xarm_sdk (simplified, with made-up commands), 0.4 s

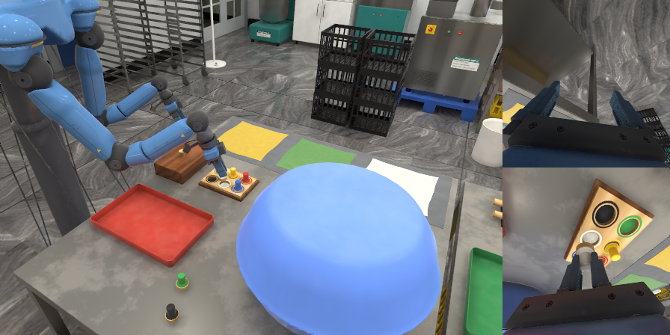R 633 -165 92, 34 2 -94, -9 100 -1, 20. L 387 331 34, 37 7 -93, -17 98 0, 94. Base. Camera 749 -1204 846, -1 82 -58, 100 1 1
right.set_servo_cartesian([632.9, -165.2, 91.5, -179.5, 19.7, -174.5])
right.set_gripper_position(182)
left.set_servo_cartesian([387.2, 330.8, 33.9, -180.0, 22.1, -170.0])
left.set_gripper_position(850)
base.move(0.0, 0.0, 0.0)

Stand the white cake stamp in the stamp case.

right.set_servo_cartesian([639.4, -151.8, 60.9, -179.9, 19.7, -173.3])
right.set_gripper_position(1)
left.set_servo_cartesian([387.2, 330.7, 33.9, -180.0, 22.1, -170.0])
